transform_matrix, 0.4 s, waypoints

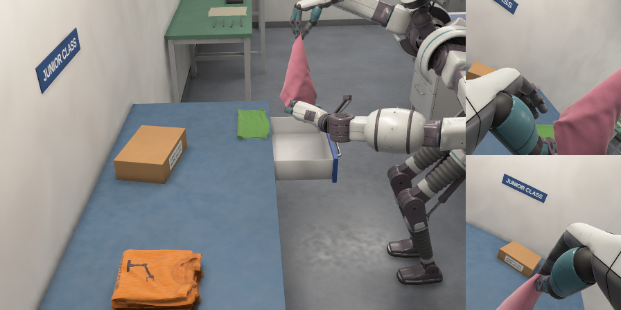R 641 120 1288, 31 18 -93, 95 0 32, 0, tips 21 50 154, 25 65 155, 7 60 154. L 637 323 1070, -5 -93 -37, -97 13 -21, 46, tips 22 -24 153, 30 -91 154, 6 -90 154. Base. Camera 835 2038 1892, 4 -86 -51, -100 -2 -4
right matrix: -0.058 0.949 0.311 0.641 0.984 0.002 0.176 0.120 0.166 0.316 -0.934 1.288; gripper: 0.000; thumb: 0.021 0.050 0.154; index: 0.025 0.065 0.155; middle: 0.007 0.060 0.154
left matrix: -0.242 -0.969 -0.047 0.637 -0.350 0.132 -0.927 0.323 0.905 -0.208 -0.371 1.070; gripper: 0.046; thumb: 0.022 -0.024 0.153; index: 0.030 -0.091 0.154; middle: 0.006 -0.090 0.154
base: 0.000 0.000 0.000

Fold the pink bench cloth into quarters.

right matrix: -0.057 0.949 0.310 0.641 0.984 0.002 0.175 0.120 0.166 0.316 -0.934 1.289; thumb: 0.025 0.079 0.142; index: 0.028 0.045 0.146; middle: 0.007 0.053 0.150
left gripper: 0.045; thumb: 0.022 -0.025 0.153; index: 0.029 -0.091 0.154; middle: 0.006 -0.091 0.154
